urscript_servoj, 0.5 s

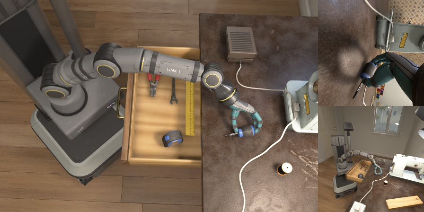R joints -47 46 -16 48 -26 40 -10, 628 335 150, 54 -44 -71, 66 75 3, 47, tips 12 18 104, 18 77 106, 3 77 105. Torso joints 228. Camera 669 -76 1087, -28 26 -92, 68 73 0
servoj([-0.8162, 0.8072, -0.2813, 0.8409, -0.4520, 0.6955, -0.1787])
rq_move(106)
set_thumb([0.012, 0.018, 0.104])
set_index([0.018, 0.077, 0.106])
set_middle([0.003, 0.077, 0.105])
set_torso([0.228])

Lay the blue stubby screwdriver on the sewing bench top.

servoj([-0.8170, 0.8093, -0.2817, 0.8408, -0.4524, 0.6941, -0.1774])
rq_move(102)
set_thumb([0.012, 0.016, 0.104])
set_index([0.018, 0.078, 0.106])
set_middle([0.003, 0.079, 0.105])
